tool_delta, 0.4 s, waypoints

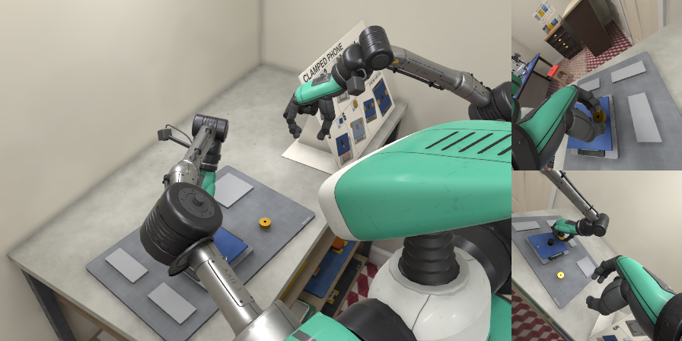R 106 544 779, -1 100 0, -96 -1 29, 34, tips 15 22 124, 24 71 125, 6 72 125, -10 41 66, -21 39 60. L -150 725 684, -1 100 0, 33 0 94, 21, tips 15 -29 124, 23 -65 125, 6 -65 125, -10 -43 56, -22 -42 51. Base. Camera 795, -1 64 77, 100 1 0

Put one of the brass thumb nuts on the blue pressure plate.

R500500500500500500499t500499500l500500500 L500501506500500500485t501491498i500504499m500506498r500500500l501501501
